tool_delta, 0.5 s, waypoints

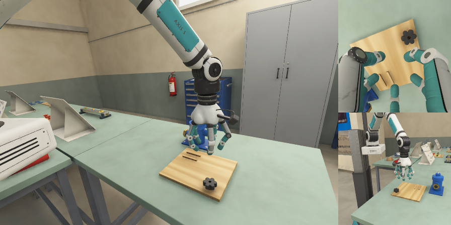R 110 279 484, 0 100 1, -94 0 35, 66, tips 0 -41 147, 38 -12 146, 24 33 147, -24 33 147, -39 -13 146. Base. Camera 418, -2 30 95, 100 8 0

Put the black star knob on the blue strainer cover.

R563481560501500535501t500501500i500500500m500500500r500500500l500500500 B500500500
